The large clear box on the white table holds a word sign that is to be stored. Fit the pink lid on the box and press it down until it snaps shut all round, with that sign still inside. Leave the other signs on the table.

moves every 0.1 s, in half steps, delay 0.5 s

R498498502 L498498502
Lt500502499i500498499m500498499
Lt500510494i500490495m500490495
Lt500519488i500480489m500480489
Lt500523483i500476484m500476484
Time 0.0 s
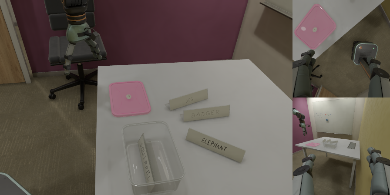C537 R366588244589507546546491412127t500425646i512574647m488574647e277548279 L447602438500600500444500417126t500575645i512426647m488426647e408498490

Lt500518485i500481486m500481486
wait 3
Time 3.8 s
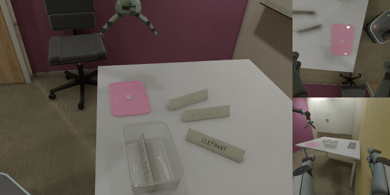C537 R366588245589507546546491412127t500425646i512574647m488574647e277548279 L487587463501600500402501480126t500602626i512400630m488400630e410516482

R498526502e500530500 L496526499e500530498
R498534502e502536500 L496534499e500538498
R498544500e506542499 L498542502e501546496
R498552500e512546501 L498550502e499554494
R498546502e506544499 L498546502e501550496
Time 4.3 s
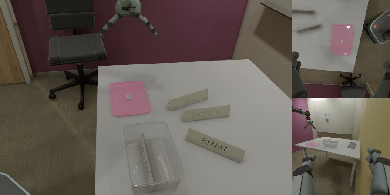C537 R366591244589507546546491412127t500425646i512574647m488574647e278551279 L487590463501600500402501480126t500602626i512400630m488400630e410518482

R498540502e500542500 L498540500e500544498
R496538499e500542500 L498538502e500542500
R498540500e500542500 L496538501e500542498
R498542502e502544500 L498540502e500544498
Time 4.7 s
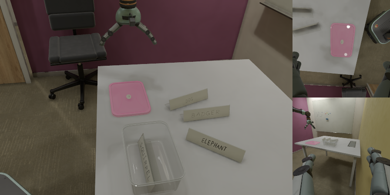C537 R366601244589507546546491412127t500425646i512574647m488574647e279559279 L487600463501600500402501480126t500602626i512400630m488400630e410527481

R498542502e502542500 L498540500e500546498
R498538500e500542500 L498538500e500544498
R498540500e502542500 L498540500e500544498
R498540502e500542500 L498538502e500542500
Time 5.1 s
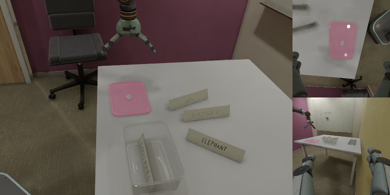C537 R366610244589507546546491412127t500425646i512574647m488574647e279568279 L487609463501600500402501480126t500602626i512400630m488400630e410536481

R498540502e502542500 L498538502e500542498
R498538500e500542500 L496538501e500542500
R498538500e500542500 L496540499e500544500
R498540500e500542500 L498540500e500544498
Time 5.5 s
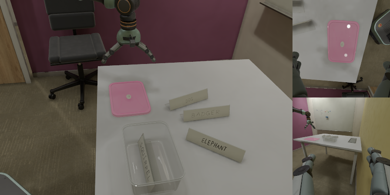C537 R366618244589507546546491412127t500425646i512574647m488574647e279577279 L487618463501600500402501480126t500602626i512400630m488400630e410546481

R498542502e502542500 L498540500e500544498
R498538502e502540500 L498536502e500542498
R498538502e500540500 L498536502e500540498
R498536500e500540500 L498536502e500540498
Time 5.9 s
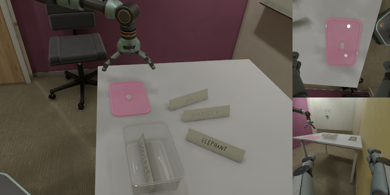C537 R366627244589507546546491412127t500425646i512574647m488574647e279586279 L487626463501600500402501480126t500602626i512400630m488400630e410554481

R498538500e502542500 L498538500e500542498
R498540500e502542500 L498538500e500544498
R500538500e500542500 L498536500e500542500
R500532502e494542499 L498532502e502538502
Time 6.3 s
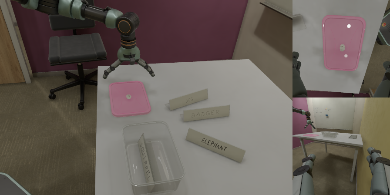C537 R366636245589507546546491412127t500425646i512574647m488574647e279595279 L487635463501600500402501480126t500602626i512400630m488400630e410563481

R498522502e492532500 L498522502e501528504
R496512499e496518499 L498512502e502516502
R498504500
hold
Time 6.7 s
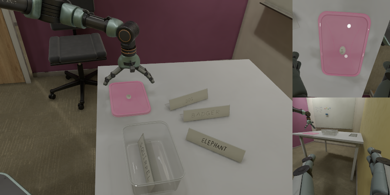C537 R366644244589507546546491412127t500425646i512574647m488574647e279604279 L487644463501600500402501480126t500602626i512400630m488400630e410572481

hold
hold
hold
L496518499
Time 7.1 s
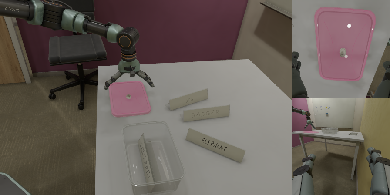C537 R366648244589507546546491412127t500425646i512574647m488574647e277608278 L487647463501600500402501480126t500602626i512400630m488400630e410575482

L494536499500502500500t500499501i500499499m500499499
L494548499
L496548501t500496504i500503502m500503502
L496540501t500498501i500502501m500502501
L498526500t500496503i500504503m500504503
L498512500t500493506i500507505m500507505
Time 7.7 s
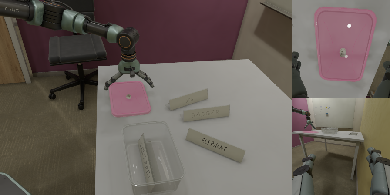C537 R366648244589507546546491412127t500425646i512574647m488574647e277608279 L486651463501600500402501481126t500602626i512400630m488400630e410579481

Lt500489509i500513508m500513508
L498496502t500490509i500511507m500511507
L498496502t500489508i500509506m500509506
Lt500497502i500498498m500505503
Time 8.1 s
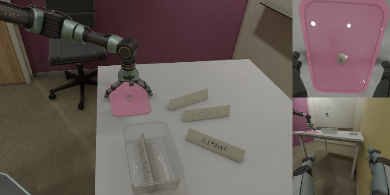C537 R366648244589507546546491412127t500425646i512574647m488574647e277608279 L486659463501600500402501481126t500599628i512402632m488402632e409585477

Lt500494503i500501499m500508504
Lt500491505i500505502m500512506
Lt500490506i500506503
L498496502t500489506i500506503m500512506
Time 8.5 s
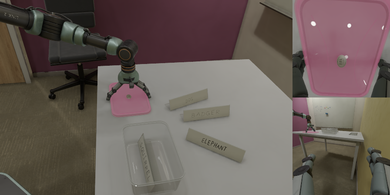C537 R366648244589507546546491412127t500425646i512574647m488574647e277608279 L486660463501600500402501481126t500593634i512410637m488410637e409585477

L498478500i500506503
L500456498
L502428490
L503412476
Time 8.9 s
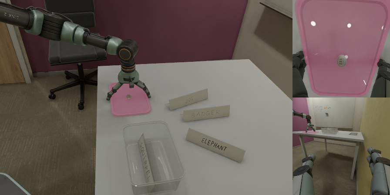C537 R366648244589507546546491412127t500425646i512574647m488574647e277608279 L486660463501600500402501481126t500592635i512410636m488411637e409585477

L509416453
L516428430498500498500
L522442413
L524454403
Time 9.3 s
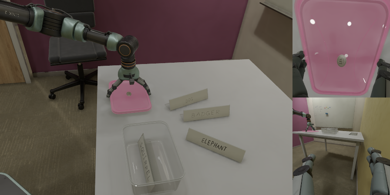C537 R366648245589507546546491412127t500425646i512574647m488574647e277608279 L487651462501600500402501481126t500592635i512411636m488411637e410579480

L525462399498500498500
L525468399
L525476399i500507504m500511506
L526484395500500498500
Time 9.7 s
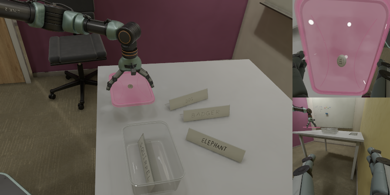C537 R366648244589507546546491412127t500425646i512574647m488574647e277608279 L491635446502600500402502481126t500592635i512411636m488411637e414580476

L525492397499500496500
L526496395
L525498397
L526498395498502498500
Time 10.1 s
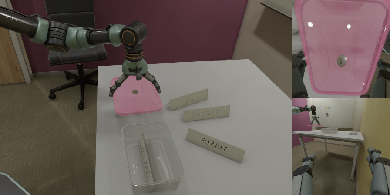C537 R366648244589507546546491412127t500425646i512574647m488574647e277608279 L497629424503600499402503481126t500592635i512411636m488411637e422591454

L525500397499502496500
L525500399
L524498403
L522498413499500496500
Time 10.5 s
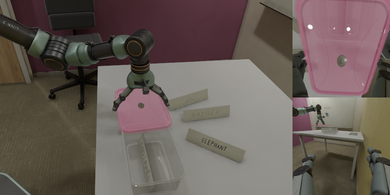C537 R366648244589507546546491412127t500425646i512574647m488574647e277608279 L503629401504600499402504481126t500592635i512411636m488411638e428593431

L516498432
L509498453i500507504m500510505
L505498479
hold
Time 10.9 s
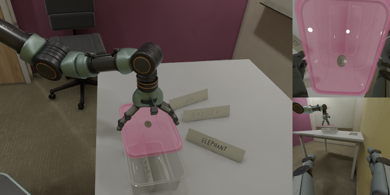C537 R366648244589507546546491412127t500425646i512574647m488574647e277608279 L509629380506600498402505482126t500592635i512411637m488411638e431586411

hold
hold
hold
L491512502501500504500
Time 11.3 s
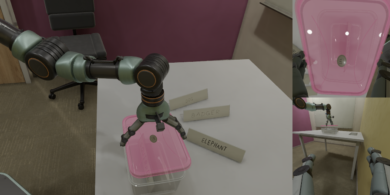C537 R366648244589507546546491412127t500425646i512574647m488574647e277608279 L511629371507600498402507482126t500592635i512411637m488411638e433579402

L485524503504500509500
L487530503
L493528503502498502500
L495522503
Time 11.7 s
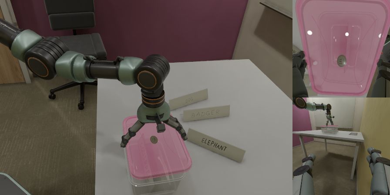C537 R366648244589507546546491412127t500425646i512574647m488574647e277608279 L511629371507600498402507482126t500592635i512411637m488411638e433579402

L497514503500500500500t500490506i500508504m500509505
L497512503
L498510502
L498506502
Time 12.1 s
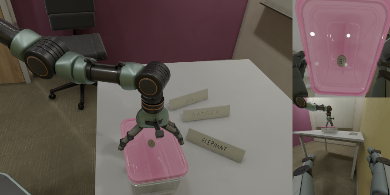C537 R366648244589507546546491412127t500425646i512574647m488574647e277608279 L509636371503600500402503481126t500592635i512411637m488411638e433578401

hold
hold
Lt500495503i500504502m500504502
Lt500501500i500500501m500500501
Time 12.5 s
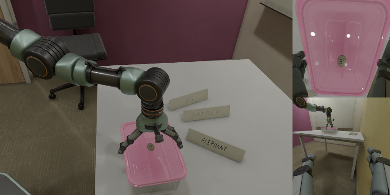C537 R366648244589507546546491412127t500425646i512574647m488574647e277608279 L509639371503600500402503481126t500592635i512411637m488411638e433578401

Lt500502499i500498499m500498499
Lt500502498i500497498m500497498
Lt500503496i500496497m500496496
Lt500506494i500492495m500490493
Lt500504496m500492495
Lm500495497
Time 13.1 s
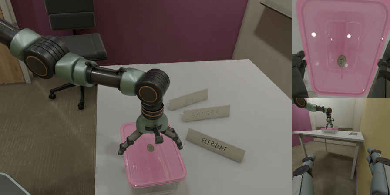C537 R366648244589507546546491412127t500425646i512574647m488574647e277608279 L509639371502600500402502481126t500594634i512410637m488410637e433577400

L498486502
L498464502m500501500
L497456503497494497500t500492507i500509505m500507503
L497468503491486494500t500488509i500513508m500511506
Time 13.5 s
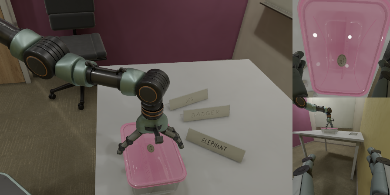C537 R366648244589507546546491412127t500425646i512574647m488574647e277608279 L509639371503600500402503481126t500598629i512404633m488403633e433578400

L495482503487482493500t500488510i500512508m500512508
L497488503486480491500t500489508i500511507m500512508
L497488503486480491500t500489507i500512507m500512508
L497488503486480491500t500492505i500507505
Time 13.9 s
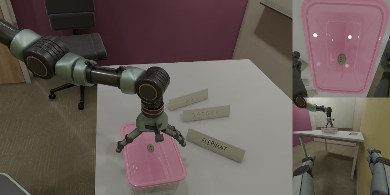C537 R366648244589507546546491412127t500425646i512574647m488574647e277608279 L509634371503600500402503481126t500599628i512402631m488401631e433579401

L497488503486480491500t500497502i500501501m500502501
L498490502484478490500i500501501m500502502
L498492502482476488500t500498501i500504502m500504502
L497496503481472485500t500497502m500505503
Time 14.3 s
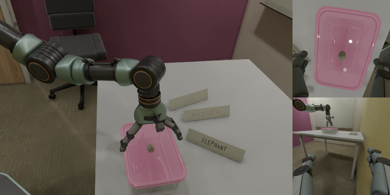C537 R366648244589507546546491412127t500425646i512574647m488574647e277608279 L509630371511599491406507466126t500583641i512418642m488417641e430587407

L497502503481470485500t500497501m500503501
L496504501478470487500t500493503i500506502m500506502
L498504502478470487500t500499500i500501500m500502500
L498506502479470485500t500494502i500505502m500505502
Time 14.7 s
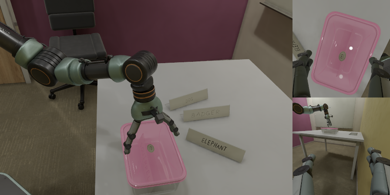C537 R366648244589507546546491412127t500425646i512574647m488574647e277608279 L509628371519597483413509452126t500580643i512421644m488420644e427594413

L498506502481472485500t500502499i500498500m500498500
L498504502484478488500
L498508502488484491500
L498518502493490494500
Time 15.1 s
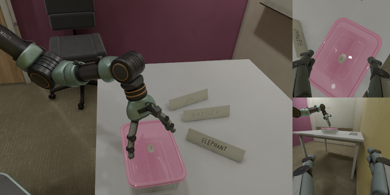C537 R366648244589507546546491412127t500425646i512574647m488574647e277608279 L509629371534591475426509433126t500574646i512427646m488426646e421602421

L498524502t500501500
L498524502
L500524502500500500500
L498526502
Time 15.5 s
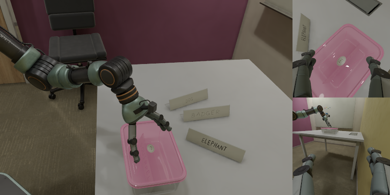C537 R366648244589507546546491412127t500425646i512574647m488574647e277608279 L509630371547583471441505419126t500575645i512425646m488425646e415607425

L497536503
L497546503t500498501
L499550504
Lt500497502m500503501
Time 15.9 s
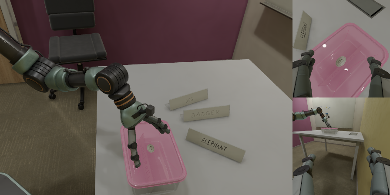C537 R366648244589507546546491412127t500425646i512574647m488574647e277608279 L509634371550581470444504417126t500578644i512425646m488425646e413609426

Lt500496502
Lt500495502m500505502
Lm500506503
L499538506t500494502
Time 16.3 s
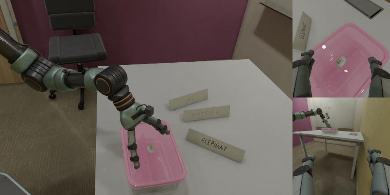C537 R365648244589507546546491412127t500425646i512574647m488574647e278608279 L509635370551580469444504417126t500578644i512425646m488422645e413609426

L498518508t500493503m500507503
L496488507t500502497i500492495m500499498
L494450509t500513489i500483488m500488490
L482414508t500518486i500482488m500482487
L462402516t500514490m500485490
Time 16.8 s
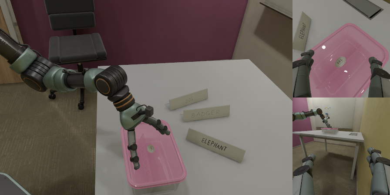C537 R365648244589507546546491412127t500425646i512574647m488574647e278609279 L509635370551580469444504417126t500579644i512425646m488422645e413609426

L450412519t500507496i500494496
L450424519m500497499
L457436517m500498499
L466454513
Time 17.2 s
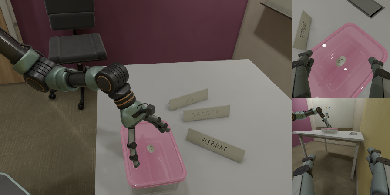C537 R367648244589507546546491412127t500425646i512574647m488574647e277609279 L508629371549582471444504417126t500584638i512415640m488417641e415607427

L477470509
hold
hold
hold
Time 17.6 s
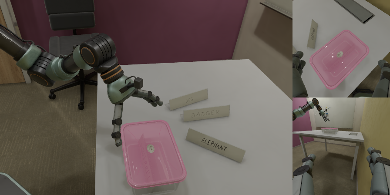C537 R366648244589507546546491412127t500425646i512574647m488574647e277608279 L498611375550582471444505417126t500595632i512407634m488406634e416605433

hold
hold
L500498502
hold
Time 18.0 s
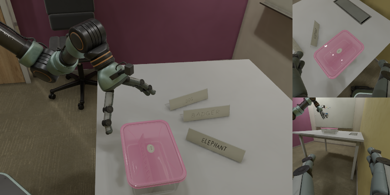C537 R366648244589507546546491412127t500425646i512574647m488574647e277608279 L495606376550582471444505417126t500595632i512406634m488406634e417605435

hold
hold
hold
hold
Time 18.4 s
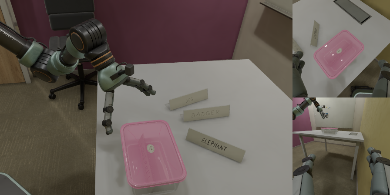C537 R366648244589507546546491412127t500425646i512574647m488574647e277608279 L495606376549582471444505417126t500595632i512406634m488406634e417605435

hold
hold
hold
hold
